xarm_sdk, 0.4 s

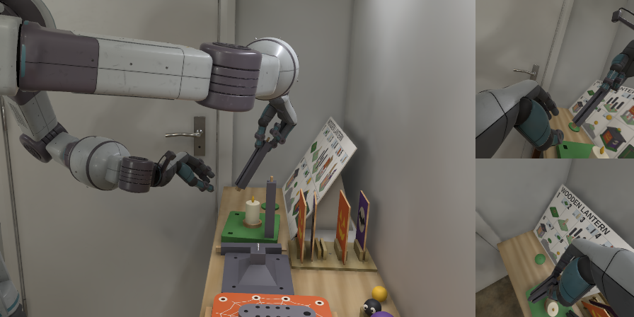R 663 372 1066, -44 5 -90, 85 35 -40, 9, tips 21 37 153, 24 77 154, 9 56 79. L 491 360 962, 82 14 -56, -5 -95 -32, 34, tips 21 -31 153, 30 -85 155, 6 -85 154. Base. Camera 335 -972 1414, 17 95 -27, 98 -17 2
right.set_servo_cartesian([663.3, 372.4, 1066.5, -155.9, -11.2, 107.5])
right.set_gripper_position(65)
right.move_thumb(20.9, 36.9, 153.0)
right.move_index(24.0, 77.1, 154.4)
right.move_middle(8.8, 55.5, 79.3)
left.set_servo_cartesian([491.2, 360.1, 962.4, -150.1, -50.0, -27.0])
left.set_gripper_position(239)
left.move_thumb(21.5, -31.1, 153.0)
left.move_index(30.1, -85.0, 154.6)
left.move_middle(5.9, -85.1, 154.5)
base.move(0.0, 0.0, 0.0)

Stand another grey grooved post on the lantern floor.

right.set_servo_cartesian([676.1, 363.7, 1057.8, -164.0, -7.8, 124.7])
right.set_gripper_position(0)
right.move_thumb(23.8, 49.9, 149.0)
right.move_index(25.5, 65.1, 150.9)
right.move_middle(8.8, 55.5, 78.3)
left.set_servo_cartesian([481.4, 353.0, 945.3, -150.4, -50.0, -26.8])
left.set_gripper_position(242)
left.move_thumb(21.7, -31.2, 153.0)
left.move_index(30.3, -85.1, 154.6)
left.move_middle(5.9, -85.4, 154.5)
base.move(-0.2, -0.1, 0.0)
